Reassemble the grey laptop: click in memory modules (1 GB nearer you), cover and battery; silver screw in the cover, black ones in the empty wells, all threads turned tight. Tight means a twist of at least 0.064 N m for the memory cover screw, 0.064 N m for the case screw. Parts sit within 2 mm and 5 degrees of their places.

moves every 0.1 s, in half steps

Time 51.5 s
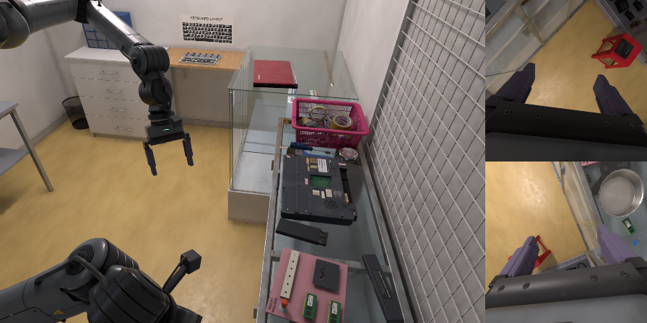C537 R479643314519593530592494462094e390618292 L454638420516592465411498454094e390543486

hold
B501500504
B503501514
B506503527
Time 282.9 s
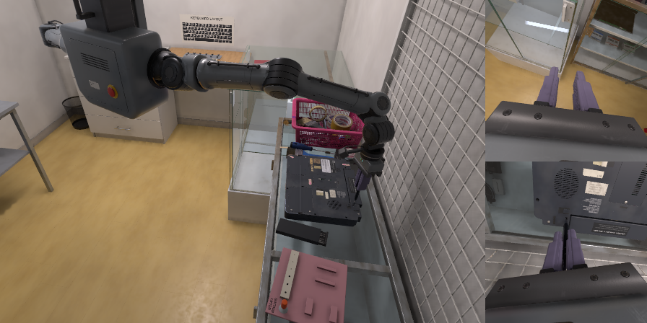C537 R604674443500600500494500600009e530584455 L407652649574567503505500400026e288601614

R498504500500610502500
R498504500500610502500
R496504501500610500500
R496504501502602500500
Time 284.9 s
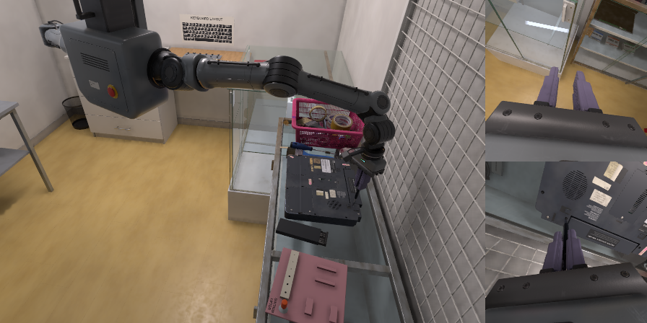C537 R604673444500600500449500586009e530583455 L407652649574567503505500400026e288601614

R498500500500394500500
R498500500500394500500
R500500500500394500500
R500500500500392500500
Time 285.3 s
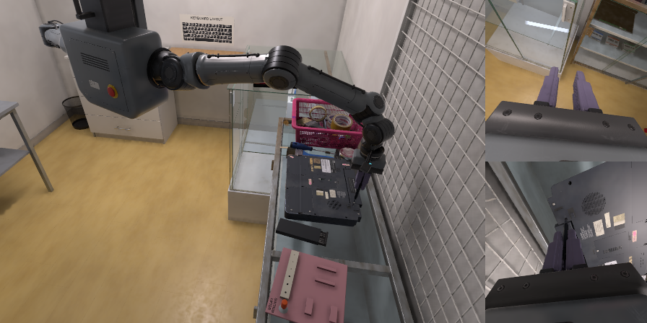C537 R603673444500600500402500521009e530577456 L407652649574567503505500400026e288601614

R500500500500392500500
R500500500500394500500
R500498500500394498500
R500498500501394498500
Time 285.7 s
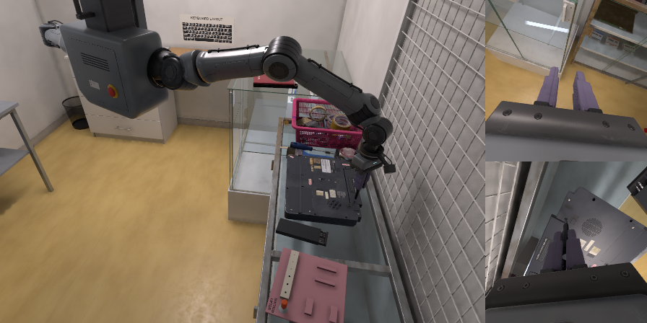C537 R603673444500600500413500450009e529572459 L407652649574567503505500400026e288601614

R500500500500394500500
R500500500500394500500
R500500500500394500500
R500500498500394500500
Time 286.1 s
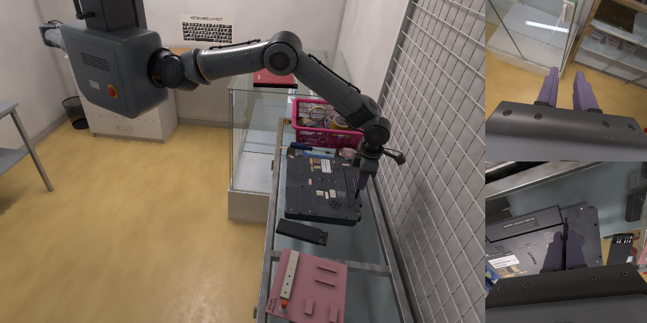C537 R603673444500600500477500403009e530569463 L407652649574567503505500400026e288601614

R500500498500394500500
R500500500500394500500
R500500500500394500500
R502500500500394500500
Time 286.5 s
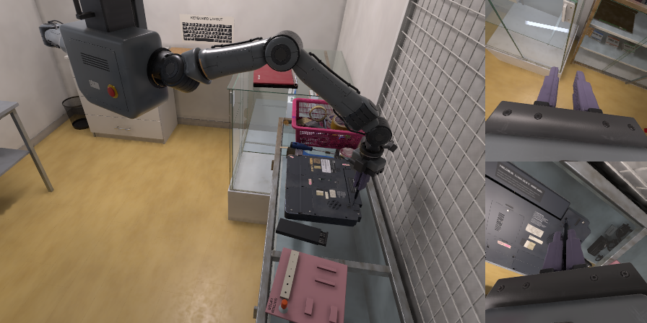C537 R603673444500600500556500417009e531568467 L407652649574567503505500400026e288601614

R501500498500394500500e512516522
R502500500502394500500
R500498502502392500500
R500500500500400500500
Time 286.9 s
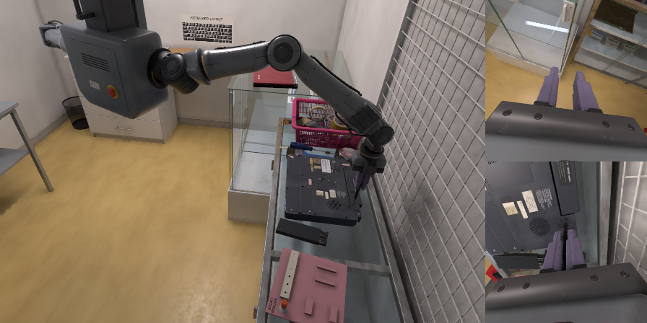C537 R603673443500600500599500486009e533572472 L407652649574567503505500400026e288601614

R500504500500440500500
R499508502500488502500
R499506502500544500500
R500504500500588500500
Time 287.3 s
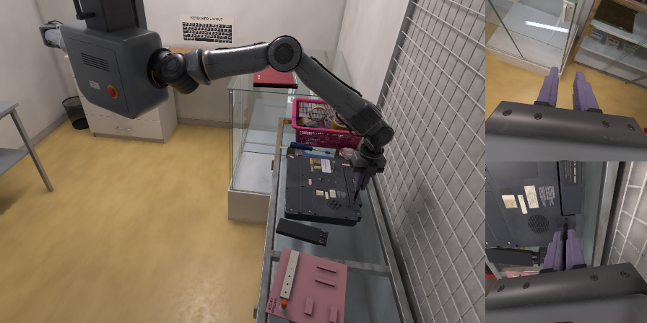C537 R603674443500600500600500498009e534573472 L407652649574567503504500400026e288601614

R498504500502608500500
R498504500500612500500
R498504500500610500500
R498504500500610500500
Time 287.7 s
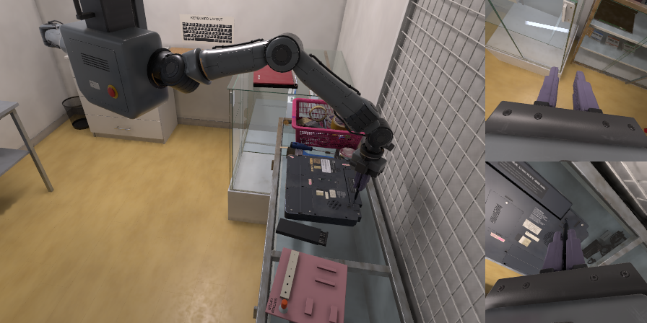C537 R603674444500600500559500419009e532570468 L407652649574567503504500400026e288601614

R498504500500612500500
R499504502500612498500
R499504502500610498500
R498504500500610500500
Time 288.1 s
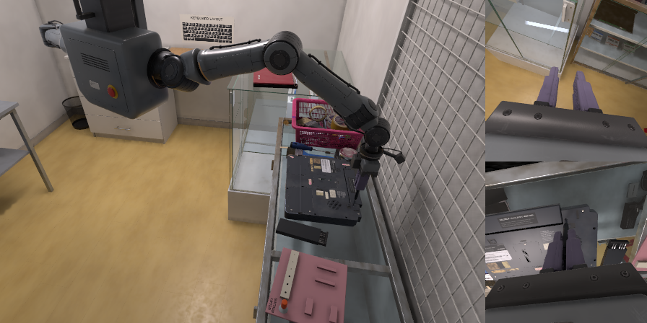C537 R603674444500600500479500402009e530569464 L407652649574567503504500400026e288601614

R498504500502612500500
R499504502502612500500
R499504502500610500500
R500504502500610500500
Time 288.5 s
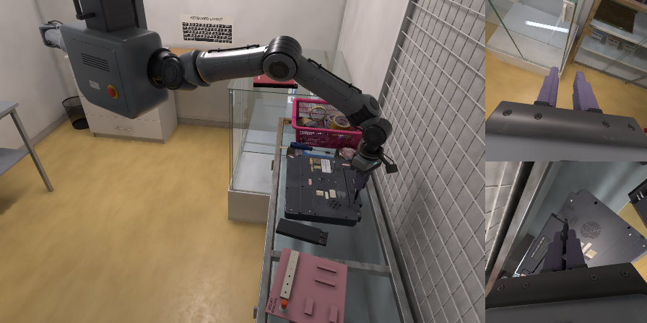C537 R603674444500600500419500441009e529571459 L407652649574567503504500400026e288601614

R500504500502612500500
R500504500502612500500
R498504500500610502500e502522491
R499504502500610502500
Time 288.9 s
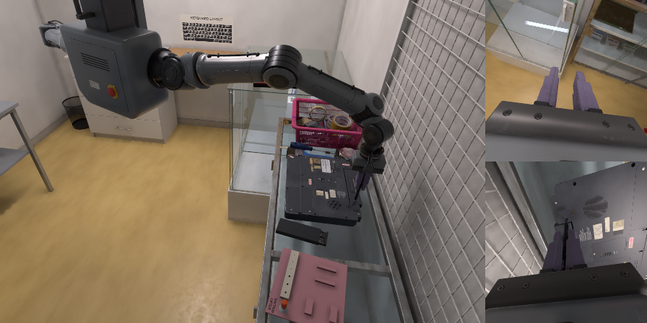C537 R603674444500600500402500521009e530576456 L407652649574567503504500400026e288601614

R499504502500612500500
R498504500502610500500
R498504500502610500500
R498504500502610500500
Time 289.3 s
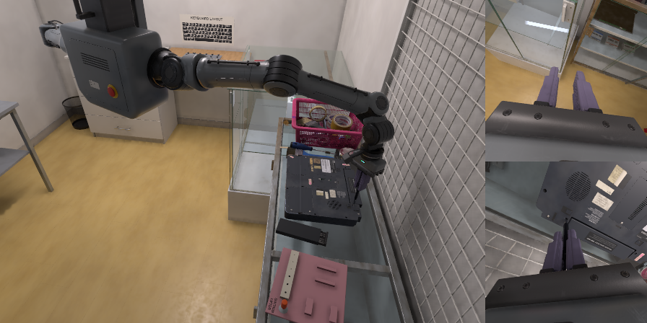C537 R604674444500600499460501592009e530582455 L407652649574567503505500400026e288600614

R498504500502610500500
R498504500502610501500
R500504500502610501500
R498504500500610500500
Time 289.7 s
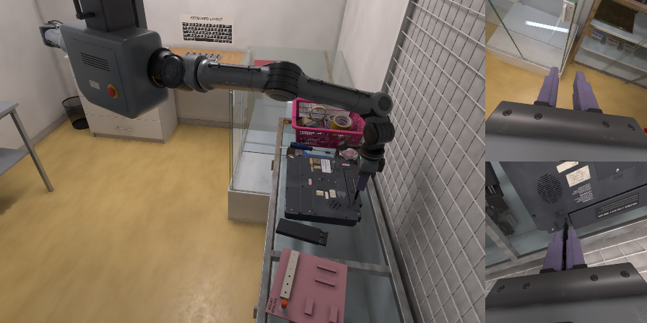C537 R604674444500600500541500591009e531586455 L407652649574567503505500400026e288600614

R498504500500610500500
R498504500502602500500
R498504500500562500500
R498504500500522500500
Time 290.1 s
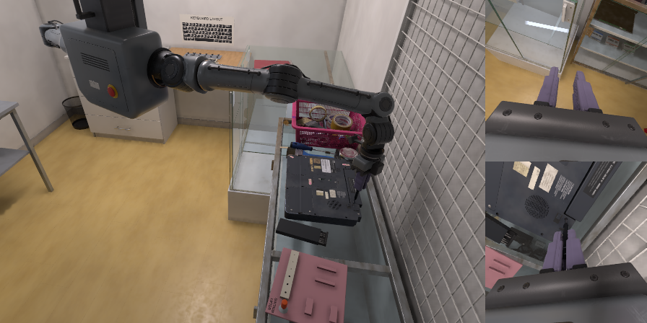C537 R603674443500600500584500554009e531588455 L407652649574567503504500400026e288600614

hold
hold
R500500500
R500496500500492500500
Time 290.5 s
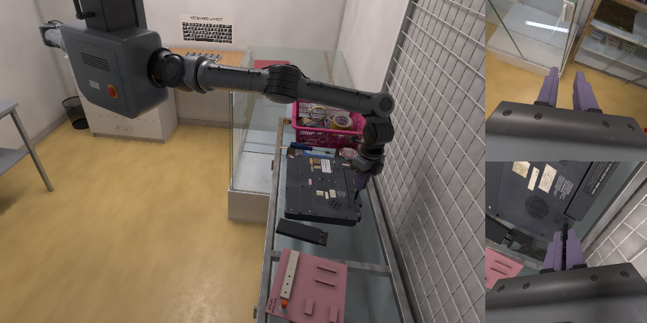C537 R603674443500600500585500553009e531588455 L407652649574567503505500400026e288600614

R500494500500454500500
R502496501500412500500
R500500502500394500500
R499500502500392500500
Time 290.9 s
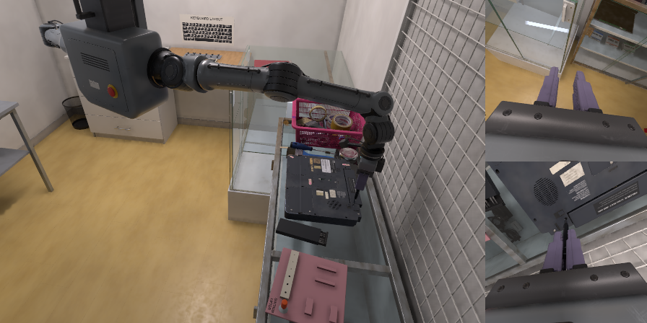C537 R604673444500600500544500590009e531587455 L407652649574567503505500400026e288600614

R500498500500392500500
R500498500498392500500
R500500502500392500500
R500500502500392500500
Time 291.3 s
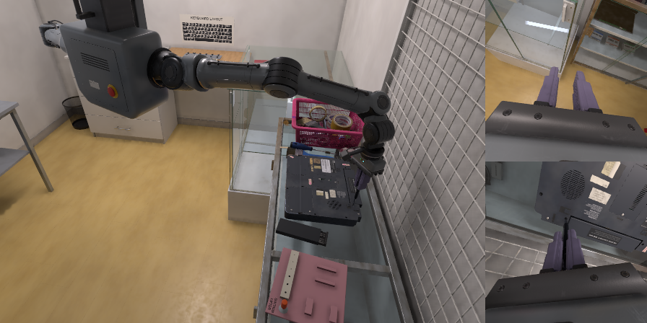C537 R604673444500600500454500589009e530583455 L407652649574567503505500400026e288600614

R500500500500392500500e497472503
R500500500500392500500
R500500500500394500500
R500500500500394500500
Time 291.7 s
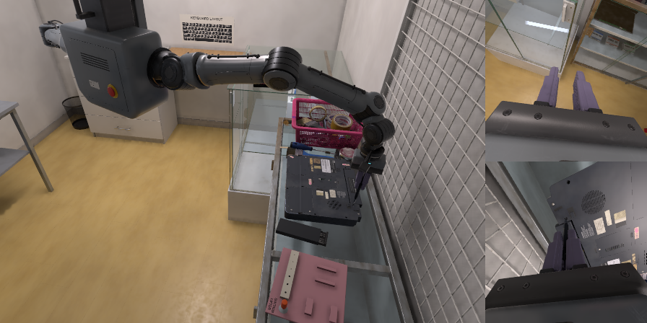C537 R603673444500600500403500526009e530577456 L407652649574567503505500400026e288600614

R498500500500392498500
R498500500500392498500
R500500498500392500500
R500500498500392500500
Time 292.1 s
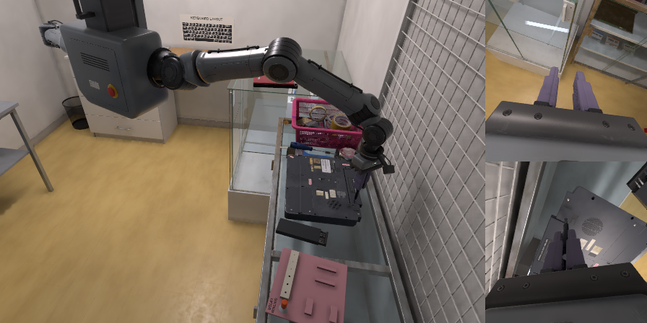C537 R603673444500600500417500445009e529572458 L407652649574567503505500400026e288600614

R500500500500394500500
R500498500500394500500
R500500500500392500500
R502500500500392498500
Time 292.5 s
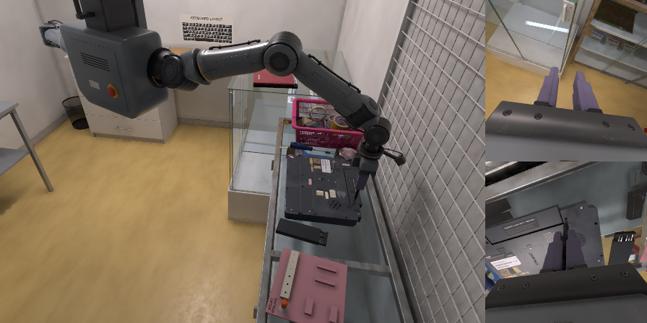C537 R603673444500600500485500401009e530569462 L407652649574567503505500400026e288600614

R500500498500392500500
R500498500500392500500
R502500500502394500500
R502500500502394500500
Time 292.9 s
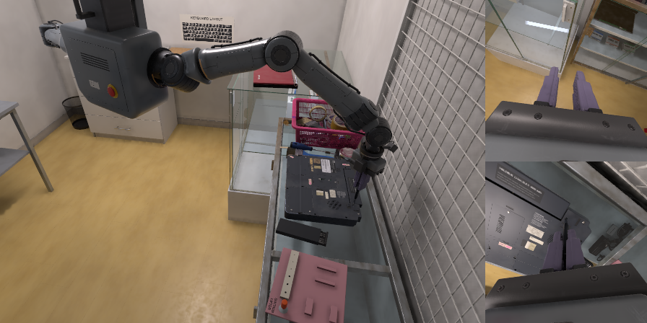C537 R603673444500600500554500416009e531568467 L407652649574567503505500400026e288600614

R500500498500392500500
R500500500500392500500e512518524
R502500500500392500500
R500500500500400500500
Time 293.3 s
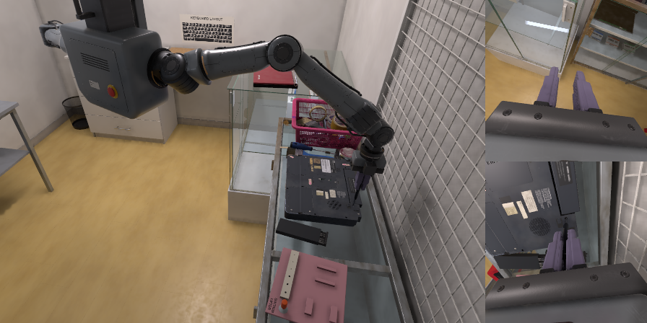C537 R603673443500600500600500494009e533572472 L407652649574567503505500400026e288601614

R500504502500440500500
R499508502500488500500
R499506502502544500500
R498504500502588500500
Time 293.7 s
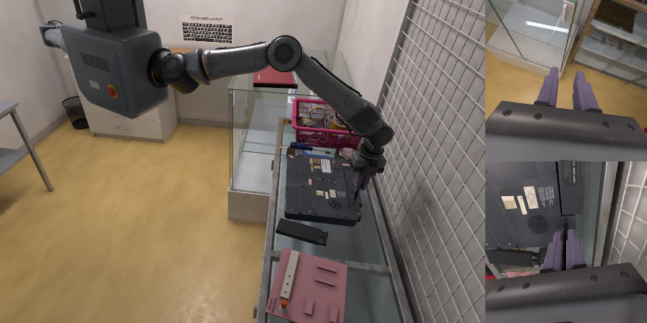C537 R603674443500600500599500488009e534573472 L407652649574567503504500400026e288601614

R498504500500606500500
R498504500500610500500
R498504500500612500500
R498504500502612500500
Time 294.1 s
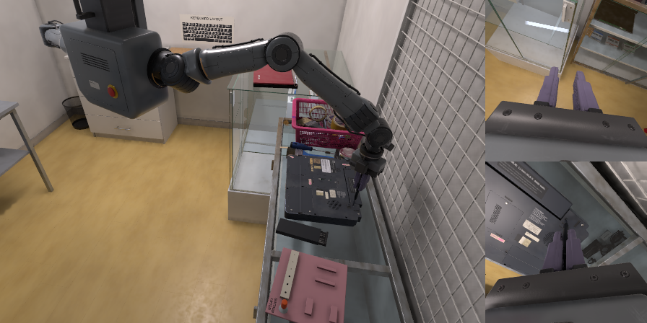C537 R603674444500600500566500425009e532569469 L407652649574567503504500400026e288601614

R498504500502612500500
R499504502500612500500
R499504502500612500500
R499504502500610500500
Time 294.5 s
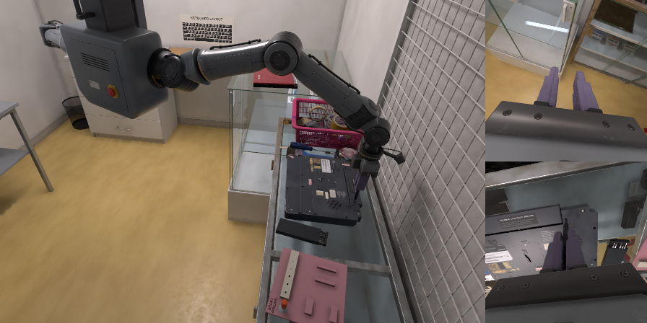C537 R603674444500600500488500401009e530569464 L407652649574567503504500400026e288601614

R499504502500610500500
R499504502502612500500
R498504500502612500500
R499504502500612500500
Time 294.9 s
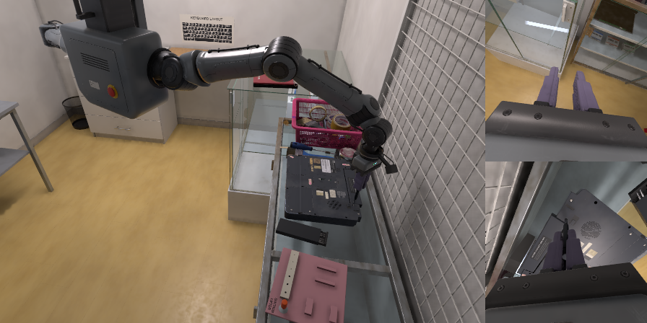C537 R603674444500600500413500451009e529572459 L407652649574567503504500400026e288601614

R500504502500612500500
R500504500502610500500
R500504500502610500500
R499504502500612502500
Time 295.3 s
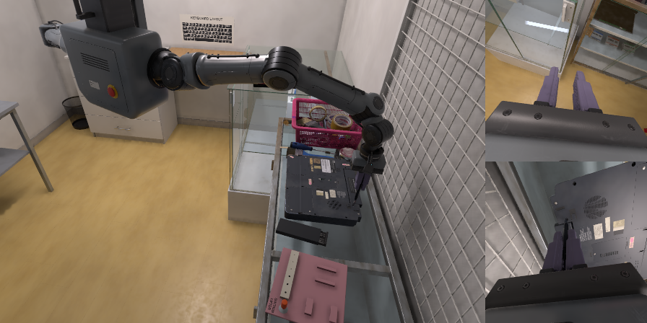C537 R603674444501600500402501521009e530577456 L407652649574567503504500400026e288601614

R499504502500612502500
R498504500502610500500
R498504500502610500500
R498504500502612500500
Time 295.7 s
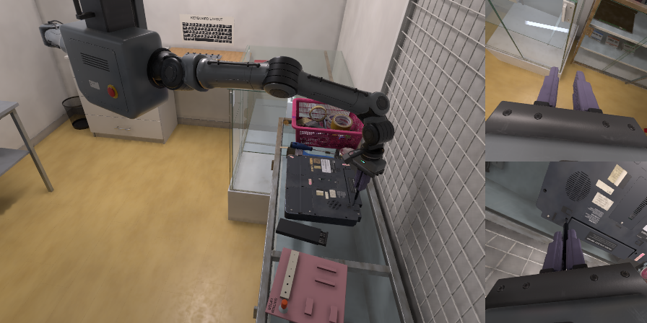C537 R604674444500600500460500592009e530583455 L407652649574567503505500400026e288601614

R498504500502612500500
R498504500502610500500
R498504500500610502500
R498504500500612502500
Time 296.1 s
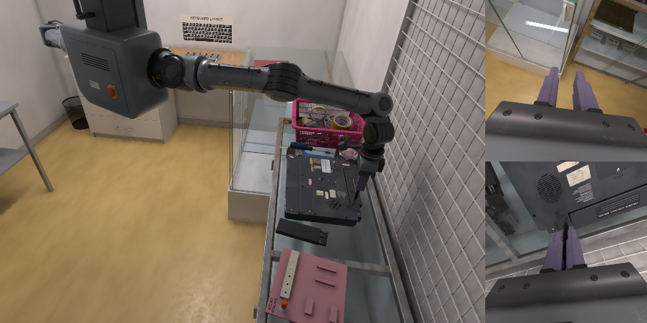C537 R604674443500600500532500595009e531587455 L407652649574567503505500400026e288601614

R496504501500612500500
R496504501502604500500
R498504500502564500500
R499504502
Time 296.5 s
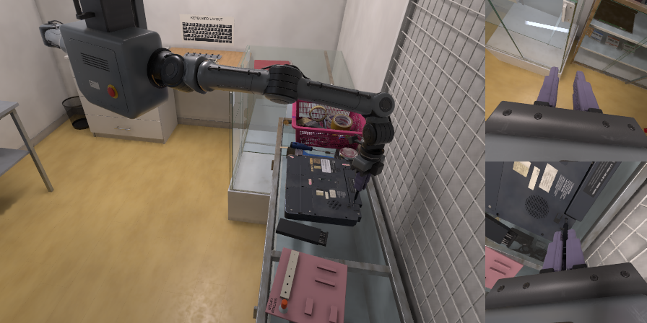C537 R603674443500600500585500553009e531588455 L407652649574567503504500400026e288601614

hold
hold
hold
R500500502
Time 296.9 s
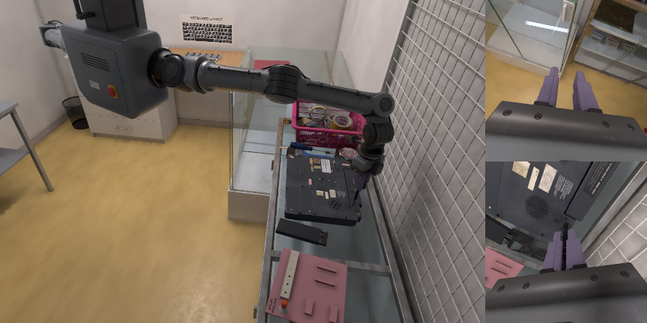C537 R603674443500600500586500552009e531588455 L407652649574567503504500400026e288601614

R500496502502494500500
R500494500500454500500
R500498500500414500500
R500500502500396500500
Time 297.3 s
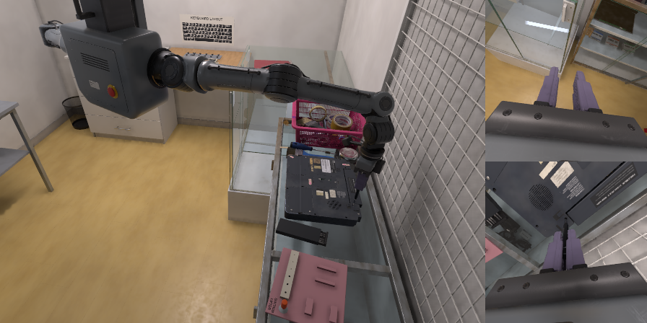C537 R604674443500600500555500584009e531588455 L407652649574567503504500400026e288601614

R500500502500392500500
R500498502500392500500
R500498500498392500500
R500500500500392500500e496472501
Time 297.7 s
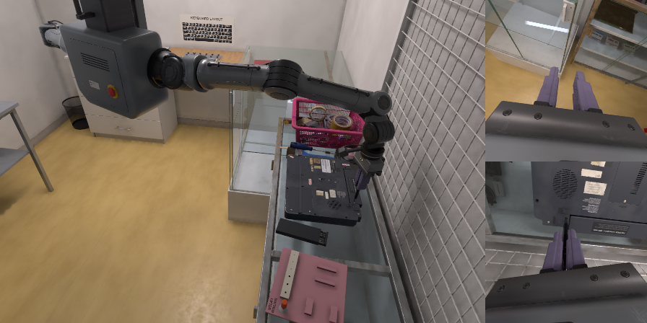C537 R604673444500600500475500597009e531585455 L407652649574567503505500400026e288601614

R500500500500392500500
R498500500500392500500
R500500502500392500500
R500500502500392500500
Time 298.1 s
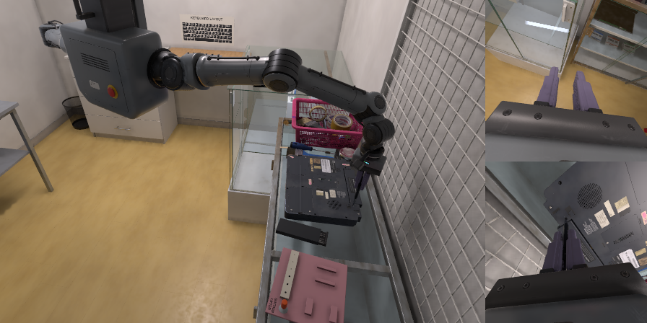C537 R603673444500600500416500555009e530579456 L407652649574567503504500400026e288601614

R500500500500392500500
R500500500500392498500
R498500500500394498500
R500498500500394500500
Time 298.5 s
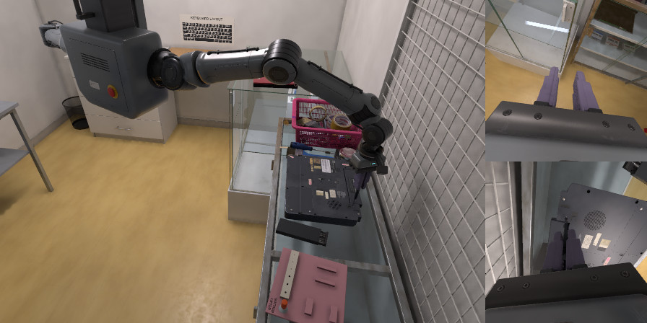C537 R603673444500600500406500465009e529573458 L407652649574567503504500400026e288601614

R500498498500392500500
R500500498500392500500
R500500500500392500500
R500500500500392500500
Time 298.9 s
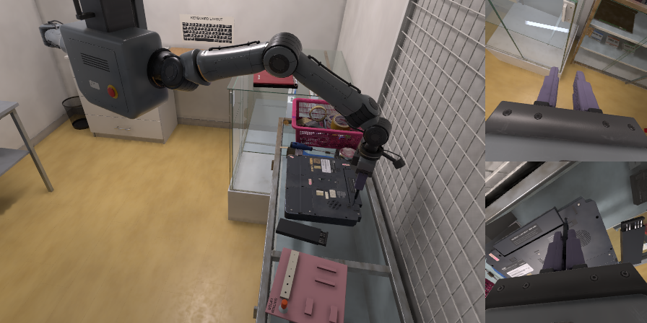C537 R603673444500600500454500411009e530570462 L407652649574567503505500400026e288601614

R500500500500392500500
R500500498500392500500
R500500498502394500500
R500500500502394500500
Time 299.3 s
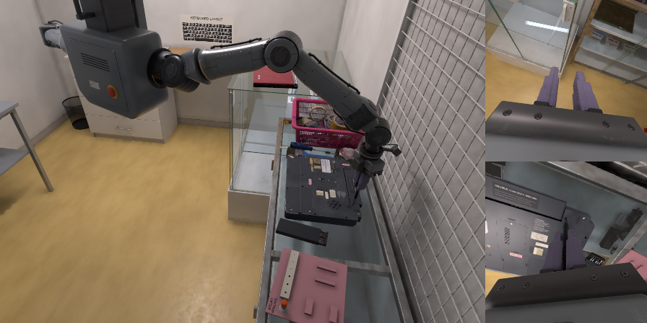C537 R603673443500600500544500410009e531568466 L407652649574567503505500400026e288601614

R502500500500392500500
R502500500500392500500
R502500500500392500500
R502498500500392500500
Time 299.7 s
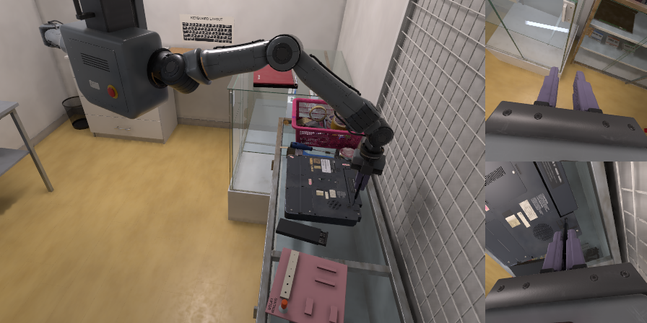C537 R603674443500600500593500463009e532570470 L407652649574567503505500400026e288601614

R500500500500400500500
R500504502502440500500
R500508502502488500500
R498506500500544500500
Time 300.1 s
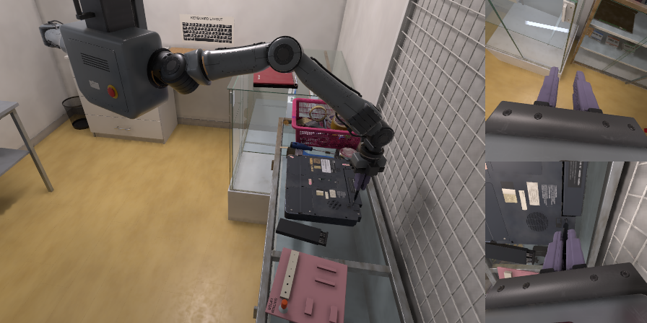C537 R603674444500600500600500504009e534573472 L407652649574567503505500400026e288601614

R498504500500588500500
R498504500500608500500
R496504501500610500500
R496504501500610500500
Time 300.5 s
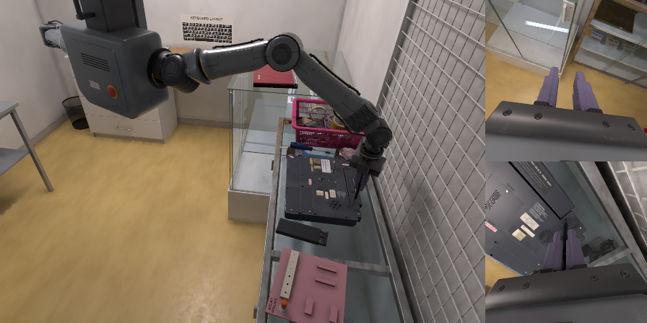C537 R603674444500600500573499431009e532570469 L407652649574567503504500400026e288601614

R496504501502612500500
R496504501502612501500
R499504502500610502500
R499504502500610502500
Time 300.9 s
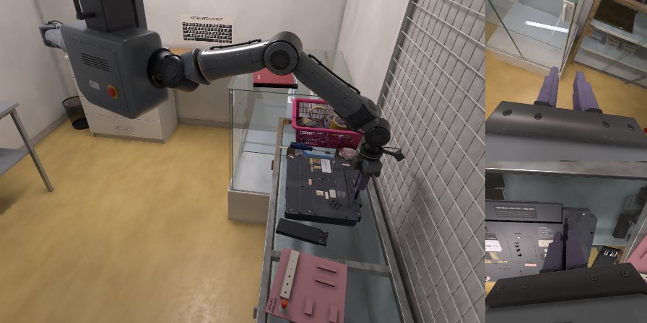C537 R603674444500600500498500400009e530569464 L407652649574567503505500400026e288601614

R499504502500610500500
R499504502500610500500
R499504502502610500500
R499504502502612500500e498514482
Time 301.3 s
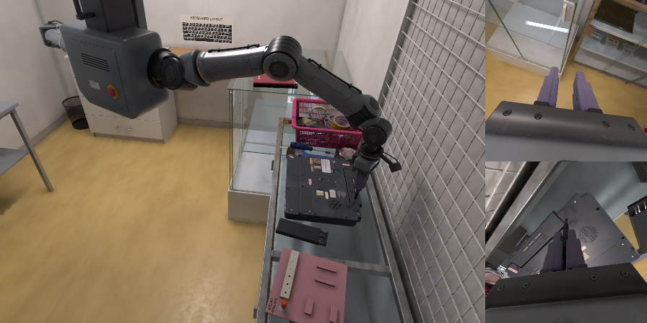C537 R603674444500600500424500435009e530571460 L407652649574567503504500400026e288601614

R498504500500612500500
R498504500500610500500
R498504500502610500500
R498504500502610501500
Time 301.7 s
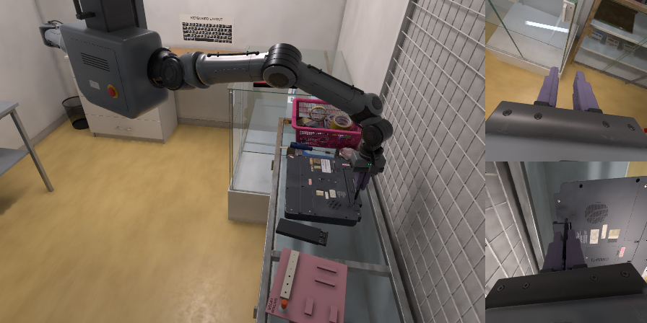C537 R603674444501600500401501513009e529575456 L407652649574567503504500400026e288601614

R500504502502610501500
R499504502500610500500
R498504500500612500500
R498504500502612501500
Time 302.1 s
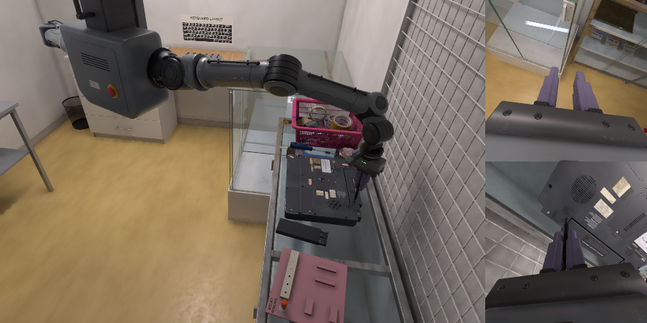C537 R604674444500600500444501583009e530582455 L407652649574567503505500400026e288601614

R498504499502610501500
R498504500500610500500
R498504500500610500500
R498504500502610500500
